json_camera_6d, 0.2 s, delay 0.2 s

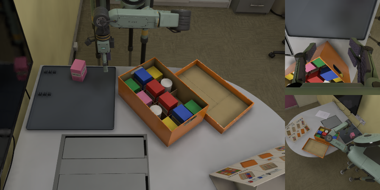R -177 -153 1273, -2 70 71, -5 -71 70, 80. Base. Camera 1098, 6 -61 -79
{"arm": {"position": [-0.177, -0.153, 1.273], "rotation": [-0.998, 0.026, -0.049, -0.053, -0.712, 0.700], "gripper": 0.080}, "base": [0.000, 0.000, 0.000]}

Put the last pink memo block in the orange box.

{"arm": {"position": [-0.277, -0.189, 1.295], "rotation": [-0.993, -0.115, 0.023, 0.102, -0.755, 0.647], "gripper": 0.080}, "base": [0.000, 0.000, 0.000]}
